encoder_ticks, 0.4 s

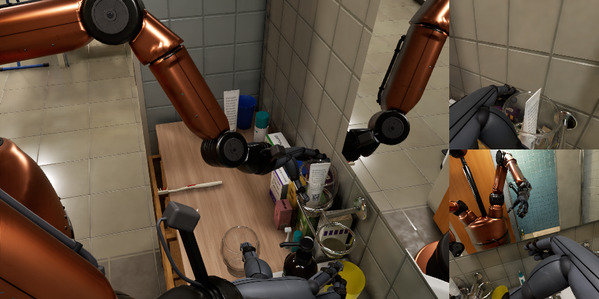R joints 27 14 -10 119 -82 -41 106, 496 -319 467, 44 76 -49, 86 -51 -1, 81, tips 13 -10 103, 18 89 104, 3 90 105, -11 90 102. L joints -9 75 4 79 31 -43 26, 696 -9 249, 61 -54 -58, -67 -75 -2, 81, tips 13 20 98, 18 -101 97, 3 -98 101, -11 -98 97. Torso joints 369. Camera 355 -568 860, 19 74 -65, 97 -24 1
2350,2213,1929,3398,1113,1578,3259,81,13,-10,103,18,89,104,3,90,105,-11,90,102,1949,2898,2089,2948,2396,1560,2345,81,13,20,98,18,-101,97,3,-98,101,-11,-98,97,369

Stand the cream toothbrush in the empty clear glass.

2350,2212,1929,3399,1113,1578,3259,81,13,-10,103,18,89,104,3,90,105,-11,90,102,1961,2846,2092,3030,2373,1535,2367,81,14,19,99,18,-98,99,3,-98,101,-11,-99,97,369
